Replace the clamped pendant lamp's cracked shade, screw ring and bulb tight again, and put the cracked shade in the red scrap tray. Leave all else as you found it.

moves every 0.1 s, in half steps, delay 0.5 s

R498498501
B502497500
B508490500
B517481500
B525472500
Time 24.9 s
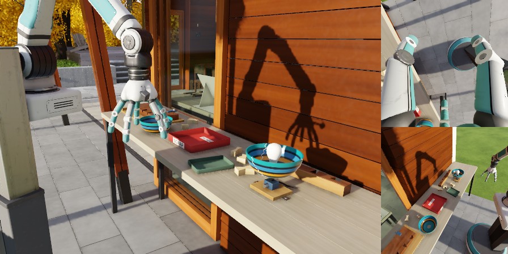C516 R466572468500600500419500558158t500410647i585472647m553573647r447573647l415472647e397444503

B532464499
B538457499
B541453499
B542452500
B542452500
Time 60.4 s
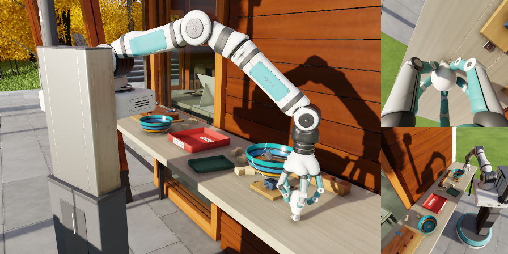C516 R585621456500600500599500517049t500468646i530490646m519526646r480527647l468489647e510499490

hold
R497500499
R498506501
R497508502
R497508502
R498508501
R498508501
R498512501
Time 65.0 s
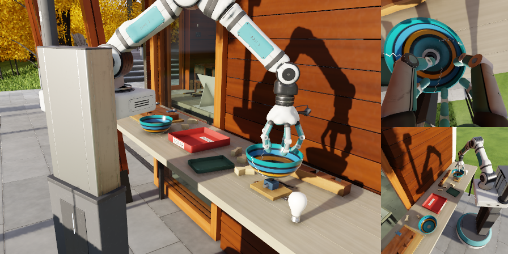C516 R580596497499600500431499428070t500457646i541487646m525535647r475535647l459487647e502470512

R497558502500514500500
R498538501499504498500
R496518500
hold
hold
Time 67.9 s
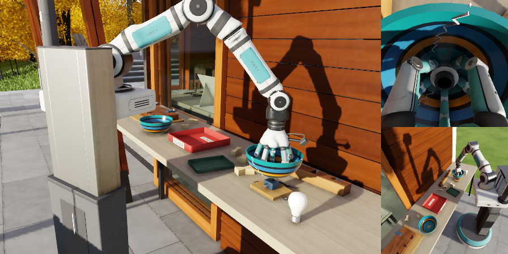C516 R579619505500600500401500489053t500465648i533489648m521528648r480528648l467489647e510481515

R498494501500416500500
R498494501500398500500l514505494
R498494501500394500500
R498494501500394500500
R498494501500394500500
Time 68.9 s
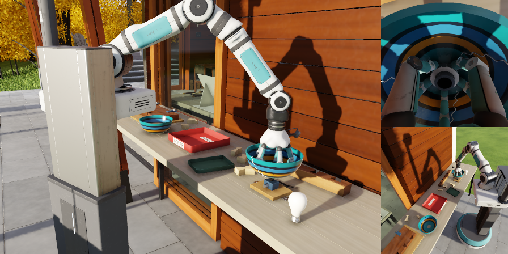C516 R579619505499600500467500406052t500466646i533490646m520527646r480527646l469490646e510482515

R497494502500394500500t500511496i484503494m491486494
R497494502500394500500
R497494502500394500500
R497494502500394500500
R497494502500394500500
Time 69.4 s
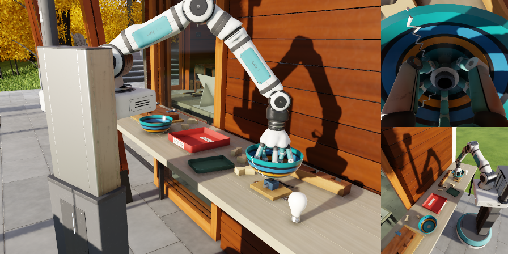C516 R579619505500600500560500420052t500467646i533490646m520528646r480528646l468490646e510482515

R497494502500394500500
R497494502500394500500
R497494502500394500500
R497494502500394500500
R496494500500394500500
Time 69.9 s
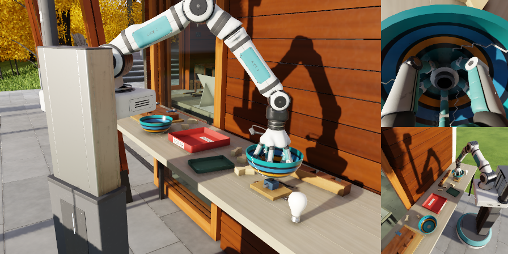C516 R579619505500600499600500505052t500466646i532490646m520527646r480528646l468490646e510481515

R496494500500394500500
R496494500500394500500
R496494500500394500500i484502494m492487494r512487493
R496494500500394500500
R496494500500394500500
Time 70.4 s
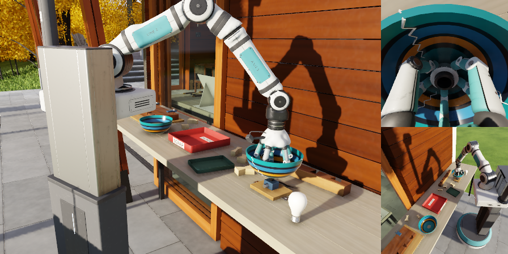C516 R579619505500600500552500586052t500466646i532490646m519527646r479527646l468490646e510481515

R496494500500394500500
R496494500500394500500
R496494500500394500500
R496494500500420500500
R497494499500462500500
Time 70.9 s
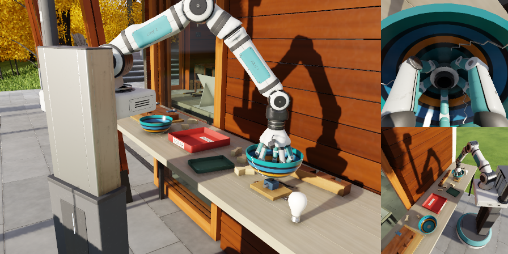C516 R579619506500600500458500591051t500466646i532489646m520527646r480527646l468490646e510481515

hold
hold
R497498499500500500500
hold
hold
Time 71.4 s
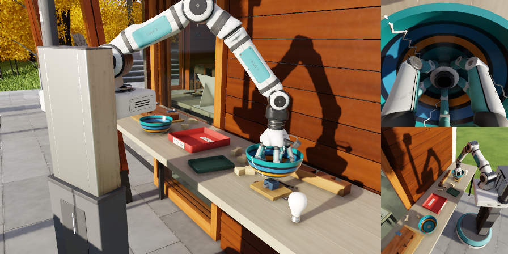C516 R579619506500600500407500537051t500466646i533489646m520526646r481527646l468490646e510481515

Rt500512495i483504493r510487493l514504495
Rt500510496i487503495m493490496r508490495l511503496
R497496499t500504499i495501499m497496499r503496499l504501499
R497494499500502500500t500499500i500499500m500501500r500501500l499500500
Ri501500500
Rt500499500m500500499r500500499
R497496499502502499500i501500500m500500499r500500499l500500499
R496496500502510499500t500498500i502499500m501502500r499502500l498499500
R496496500500544500500t500496500i503499500m502503500r498503500l496498500
R497498499500582500500l497499500
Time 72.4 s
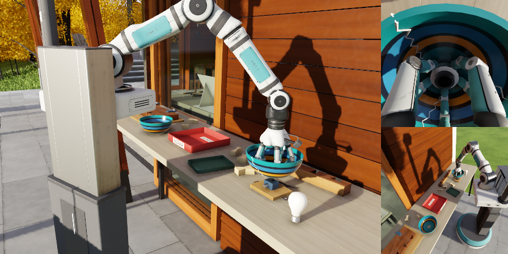C516 R579618505500600500407500537055t500464647i534488647m521528646r480529646l467489646e510481515

R498498501500602500500
R498498501500606500500r499501501
R497498499500606500500i501500500m500501501l499500501
R497498499500606500500m500502501
R497498499500606500500r499500500l499499501
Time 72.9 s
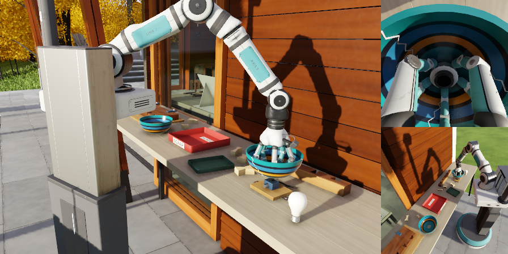C516 R579618505500600500424500564062t500460647i537488647m523530646r478531646l464488646e509481515

R498498501500606500500
R498498501500606500500
R497498499500606500500
R497498499500606500500
R497498499500606500500
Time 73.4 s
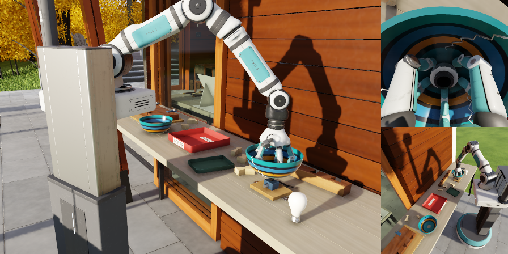C516 R579618505500600500511500599064t500459647i538487647m523532647r477532647l462488647e509481515

R498498501500606500500
R498498501500606500500
R497498499500606500500
R497496499500606500500
R497496499500606500500
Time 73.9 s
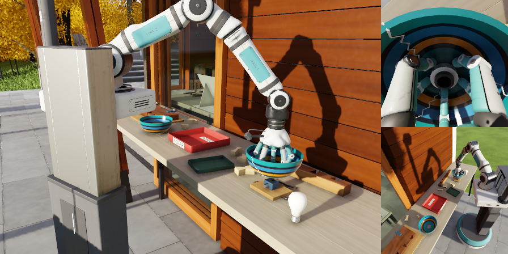C516 R579618505500600500589500546064t500459647i538487647m523533647r476532647l462487647e509481515

R497498499500606500500
R497498499500606500500
R497498499499606498500
R498498501499606498500
R498498501500604500500
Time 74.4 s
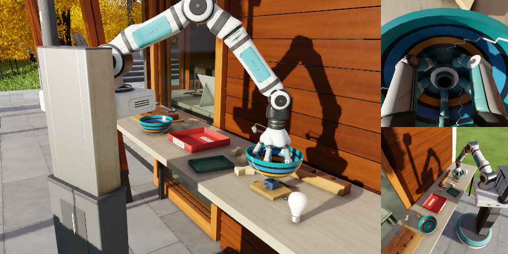C516 R579618506499600500588501452064t500459647i538487647m523533647r476532647l462487647e510481515

R497498499500604500500
R497498499500606500500
R497496499499606498500
R497496499499606498500
R497498502500606500500
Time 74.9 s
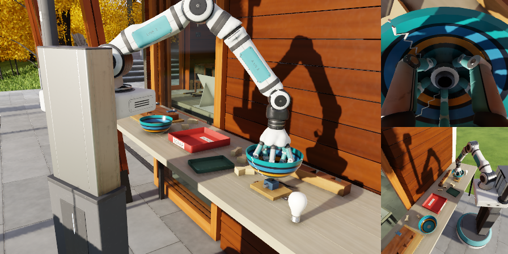C516 R579618506499600500509500400064t500459647i538487647m523533647r476532647l462487647e510481515

R497498502500606500500
R497498499500606500500
R497498499500582500500
R497498499500542500500
hold
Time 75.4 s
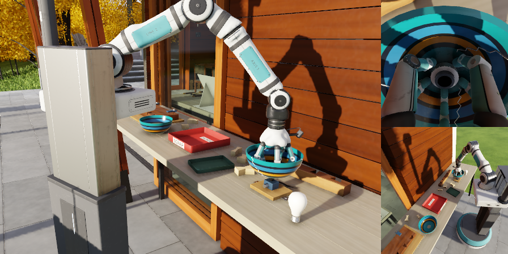C516 R579618506500600500422500437064t500459647i538487647m523533647r476532647l462487647e510481515

hold
hold
Rt500504500i497501500m498497500r502497500l504502500
Rt500507500i493502500m496494500r504494500l507503500
Rt500510500i490503500m494492500r506492500l510504500
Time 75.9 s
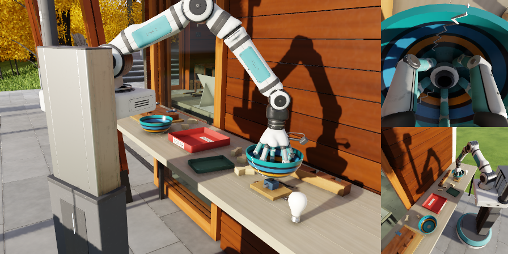C516 R579618505500600500400500490064t500459647i538487647m523533647r476532647l462487647e509481515

R497498499499498498500t500505500i490503500m497495500l505502500
R496498500500496500500t500502499i498501499m499498499r501499499l502501499
R496500500500488500500t500507497i492503496m495492496r506493496l509503496
R497500499500452500500t500513495i484505492m491486493r510488493l516505493
R497496499500414500500t500515494i480506491m488483491r512485492l519506491
R497494499500398500500m489484492
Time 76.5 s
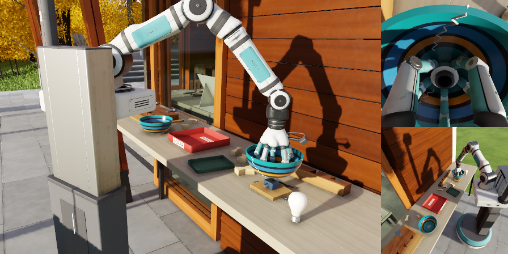C516 R579618505500600500401500490054t500465648i533489648m520529648r479528647l468490648e509481515

R497494499500396500500i481505492l518506492
R498492501500394500500
R498492501502394499500
R498492501502394499500
R498492501500394500500
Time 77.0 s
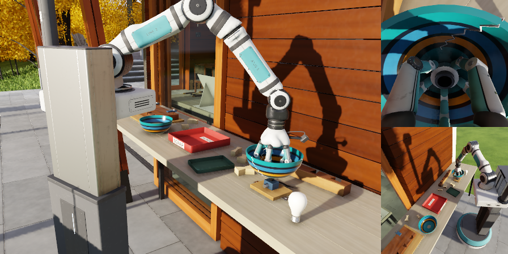C516 R579618505500600500415500448051t500466647i533490647m520528646r480526646l469490646e509481515

R498492501500394500500
R498492501500394500500
R498492501500394500500
R497492502500392500500
R497492502500392500500
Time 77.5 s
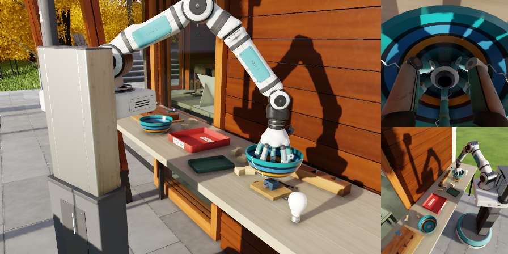C516 R579618505500600500495500400051t500466647i533490647m520528646r480527646l469490646e509481515

R497492502500394500500
R497492502500394500500
R497492502500394500500
R497492502500394500500
R497492502500394500500i481503492r513486492
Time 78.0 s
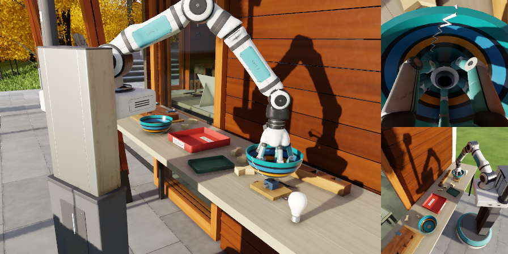C516 R579618505500600500581500441051t500466647i532490647m520528646r480527646l469490646e509481515

R497492502500394500500
R497492502500394500500
R497492502500394500500
R497492502500394500500
R496492500500394500500
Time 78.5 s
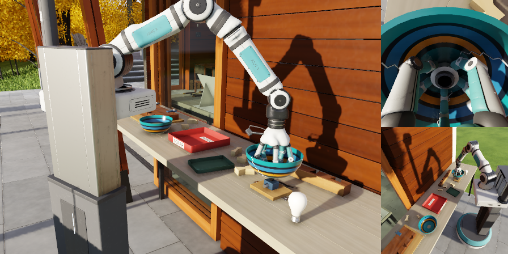C516 R579618505500600500594500534051t500466647i532490646m519528646r480527646l469490646e509480515

R496492500500394500500
R496492500500394500500
R496492500500394500500
R496492500500394500500
R496492500500394500500
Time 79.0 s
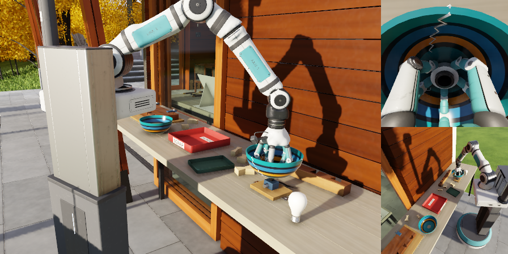C516 R579618505500600500524500597051t500466647i532490647m519528646r480526646l469490646e509480515

R496492500500394500500
R496492500500422500500
R496492500500464500500
hold
hold
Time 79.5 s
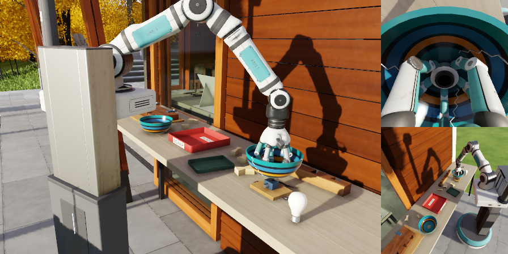C516 R579618505500600500433500574051t500466647i532490647m520527646r480526646l469490646e509480515

R496494500t500510496i486503495m492488495r509491495l513504495
R496496500t500503499i496501499m498497499r503497499l504501499
R496498500t500499500i501500500m500501500r499500500l499500500
Rm500501500r499501500
R497498499500504500500m500501500l499500500
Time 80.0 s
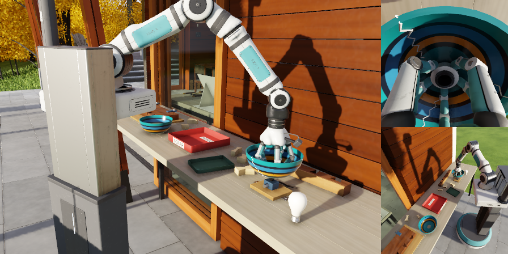C516 R579617506500600500407500537051t500466647i533489647m520527646r480527646l469490646e509480515

R497498499500512500500t500500499i500500499m500501500r500501500
R497498499500548500500t500497500i503499500m502503500r499503500l497499500
R497498499500584500500t500495500i505498500m503504500r497504500l494498500
R497498499499602498500i504499500
R497498499499606498500t500499500l497499500
R497498499500606500500r499501500
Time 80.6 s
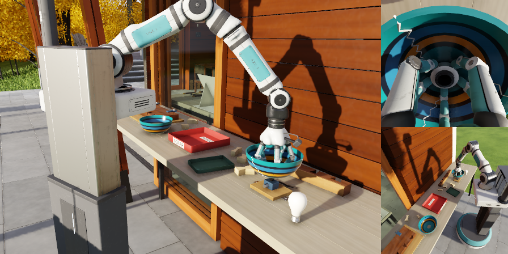C516 R579617506500600500409500541056t500463647i535489647m521529647r479528647l467489647e509481515

R498498501500606500500r500501500
R498498501500606500500
R497496499500606500500i499500500
R497496499500606500500
R497498499500606500500
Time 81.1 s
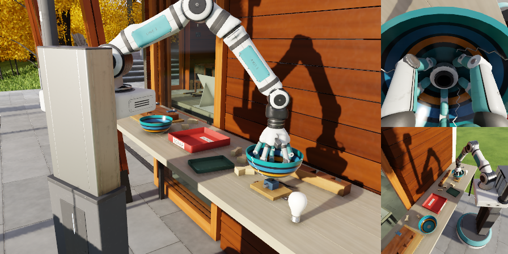C516 R579617505500600500474500596065t500459647i539487647m524533647r476532647l461488647e509480515

R498498501500606500500
R497498499499606498500
R497498499499606498500
R496498500500606500500
R498498501500606500500
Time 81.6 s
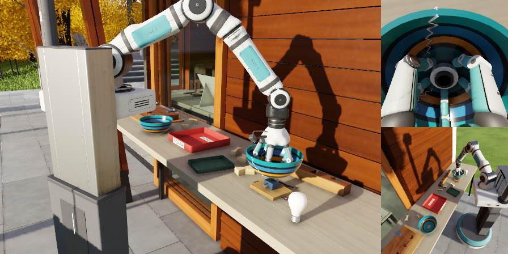C516 R579617505500600500566501575065t500460647i538487647m524533647r476532647l461488647e509481515

R498498501500606500500
R497498499502606499500
R497498499502606499500
R497496499500606500500
R497496499500606500500
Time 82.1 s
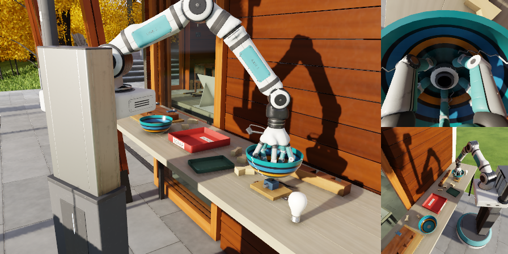C516 R579617505499600499599501487065t500460647i538487647m524533647r476532647l461488647e509481515

R498498501499606498500
R497498499500606500500
R497498499500606500500
R497498499500606500500
R498498501500606500500
